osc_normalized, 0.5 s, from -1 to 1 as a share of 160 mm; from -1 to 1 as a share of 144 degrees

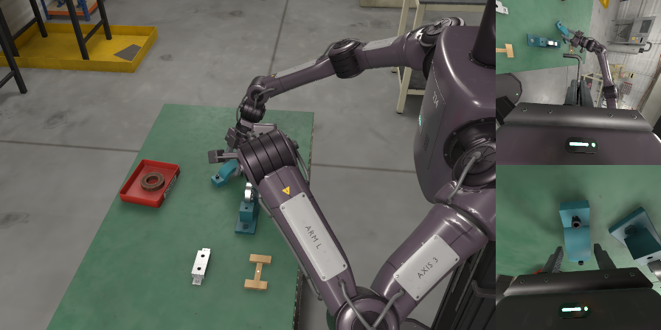R 627 -347 41, 32 32 -89, -70 71 0, 60. L 463 35 439, 9 -81 -58, 2 -58 81, 6. Base. Camera 354 808 1076, 14 -74 -66, -99 -15 -4

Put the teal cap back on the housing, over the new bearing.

[-0.001, 0.005, -0.002, -0.001, 0.001, 0.000, 0.92, 0.000, 0.000, 0.000, 0.000, 0.000, 0.000, 1.00, 0.000, 0.000, 0.000]
